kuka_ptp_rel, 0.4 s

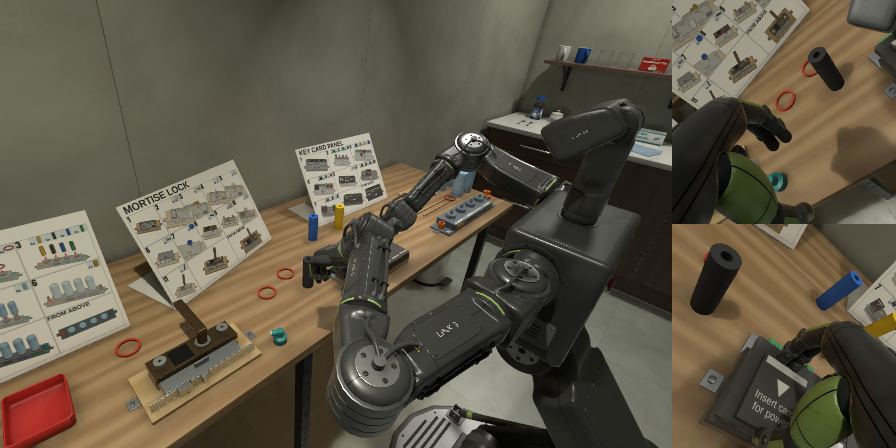R joints 106 -1 -114 96 66 -70 106, 470 87 81, -1 0 -100, 100 -1 -1, 63, tips 16 8 125, 24 87 125, 7 87 125, -10 43 56, -22 42 51. L joints 94 85 -83 139 68 -75 56, 379 294 164, 0 -1 -100, -100 1 0, 60, tips 15 -9 124, 23 -85 125, 6 -84 125, -10 -40 66, -21 -40 59. Torso joints 361. Base. Camera -62 779 703, 59 -64 -50, -71 -70 7

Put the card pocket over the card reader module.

R: PTP_REL {A1 -1.10, A2 -0.22, A3 -0.40, A4 -0.86, A5 -0.10, A6 0.51, A7 -0.68}
R: GRIP(48.3)
L: GRIP(60.3)
